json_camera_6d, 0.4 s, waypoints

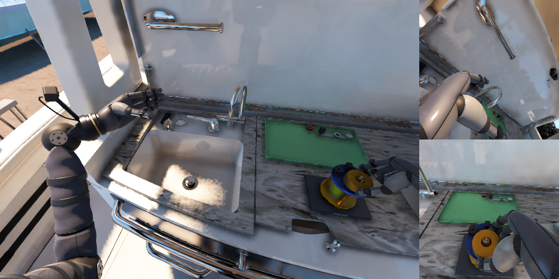R 383 105 475, -48 42 77, 45 -63 63, 35, tips 15 13 124, 15 82 125, 6 45 63, -10 42 56, -22 41 51. L -145 -95 490, 100 -6 -4, 1 66 -75, 96, tips 15 12 123, 21 -106 124, 4 -106 125, -13 -107 122, -28 -104 102. Base. Camera 541, 0 -70 -72
{"right": {"position": [0.383, 0.105, 0.475], "rotation": [-0.749, -0.652, -0.117, 0.454, -0.634, 0.626], "gripper": 0.035, "thumb": [0.015, 0.013, 0.124], "index": [0.015, 0.082, 0.125], "middle": [0.006, 0.045, 0.063], "ring": [-0.010, 0.042, 0.056], "little": [-0.022, 0.041, 0.051]}, "left": {"position": [-0.145, -0.095, 0.490], "rotation": [-0.072, -0.747, -0.661, 0.012, 0.662, -0.749], "gripper": 0.096, "thumb": [0.015, 0.012, 0.123], "index": [0.021, -0.106, 0.124], "middle": [0.004, -0.106, 0.125], "ring": [-0.013, -0.107, 0.122], "little": [-0.028, -0.104, 0.102]}, "base": [0.000, 0.000, 0.000]}

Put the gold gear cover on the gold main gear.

{"right": {"position": [0.382, 0.110, 0.479], "rotation": [-0.749, -0.652, -0.117, 0.454, -0.634, 0.626], "gripper": 0.020, "thumb": [0.016, 0.029, 0.122], "index": [0.016, 0.067, 0.123], "middle": [0.006, 0.045, 0.063], "ring": [-0.010, 0.042, 0.056], "little": [-0.021, 0.041, 0.052]}, "left": {"position": [-0.145, -0.095, 0.490], "rotation": [-0.072, -0.746, -0.661, 0.012, 0.662, -0.749], "gripper": 0.096, "thumb": [0.015, 0.012, 0.123], "index": [0.021, -0.106, 0.124], "middle": [0.004, -0.106, 0.125], "ring": [-0.013, -0.107, 0.122], "little": [-0.028, -0.104, 0.102]}, "base": [0.000, 0.000, 0.000]}
